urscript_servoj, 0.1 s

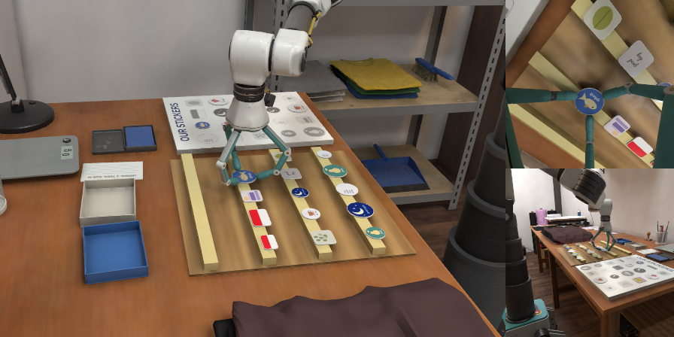R joints 53 38 -80 101 58 -82 -39, 531 -148 1, 0 0 -100, -20 98 0, 48, tips 0 -30 167, 27 15 167, -26 15 167. Torso joints 413. Base. Camera 820 834 636, -26 -83 -50, -96 27 6
servoj([0.9326, 0.6584, -1.4033, 1.7566, 1.0197, -1.4325, -0.6759])
rq_move(185)
set_thumb([0.000, -0.030, 0.167])
set_index([0.027, 0.015, 0.167])
set_middle([-0.026, 0.015, 0.167])
set_torso([0.413])
set_base([0.000, 0.000, 0.0000])

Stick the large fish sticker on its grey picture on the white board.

servoj([0.9323, 0.6564, -1.4038, 1.7527, 1.0195, -1.4306, -0.6779])
rq_move(197)
set_thumb([0.000, -0.026, 0.166])
set_index([0.022, 0.012, 0.166])
set_middle([-0.021, 0.013, 0.166])
set_base([0.000, 0.000, 0.0003])
